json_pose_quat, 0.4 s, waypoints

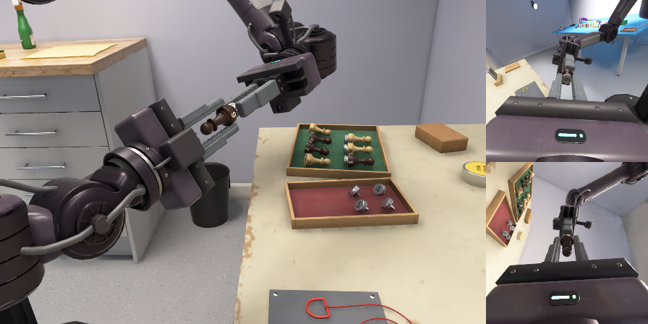R 444 286 192, -15 98 15, -42 -20 88, 26. L 441 319 197, 14 -98 -16, -96 -9 -28, 19. Camera 803 -10 350, -67 61 -43, 69 72 -5
{"right": {"position": [0.444, 0.286, 0.192], "rotation": [0.118, -0.198, 0.623, 0.748], "gripper": 0.026}, "left": {"position": [0.441, 0.319, 0.197], "rotation": [0.350, 0.497, -0.578, 0.544], "gripper": 0.019}}

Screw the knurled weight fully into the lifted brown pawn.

{"right": {"position": [0.445, 0.286, 0.191], "rotation": [0.124, -0.204, 0.620, 0.747], "gripper": 0.000}, "left": {"position": [0.441, 0.319, 0.198], "rotation": [0.355, 0.500, -0.575, 0.542], "gripper": 0.031}}
